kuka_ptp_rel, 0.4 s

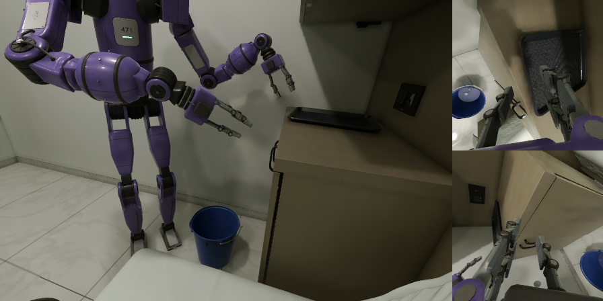R joints 59 21 -60 78 -106 27 -117, 561 243 415, 24 84 -49, -15 -46 -87, 37. L joints -2 30 56 115 34 -94 -88, 296 655 478, 42 32 -85, 68 50 53, 58. Torso joints 528. Camera 1075 -73 593, -81 43 -40, 46 89 3

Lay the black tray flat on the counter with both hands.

END
